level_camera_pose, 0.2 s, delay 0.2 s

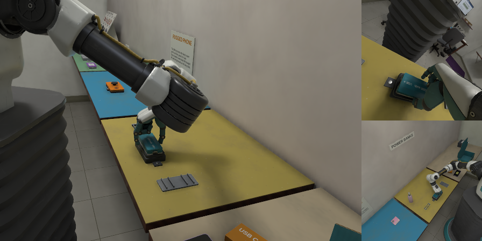R -77 450 884, 0 100 0, -98 0 -21, 39, tips 14 9 124, 15 83 125, 6 43 71, -10 40 61, -22 40 56. Base. Camera 1381, 2 39 92, 100 -6 0
R481613471500600500402500479039t500500500i500500500m500500500r500500500l500500500 B500500500

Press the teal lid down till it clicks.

R481608472500600500402500479039m500501503r500500504l500499503
